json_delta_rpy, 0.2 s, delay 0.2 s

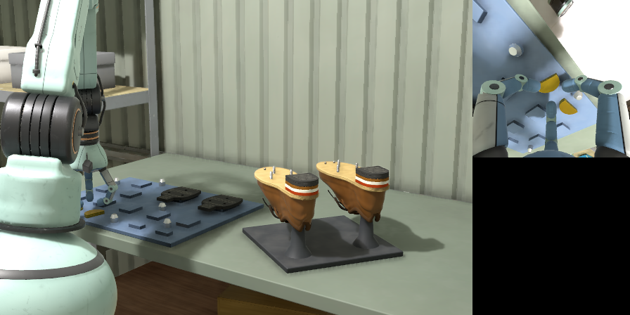R 269 244 819, 1 1 -100, -33 94 0, 38, tips 0 -27 132, 23 13 133, -23 14 133. Base. Camera -780 -982 1295, 78 59 -23, 60 -80 -1

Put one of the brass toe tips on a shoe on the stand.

{"arm": {"position": {"x": 0.7, "y": 1.0, "z": -15.4}}}
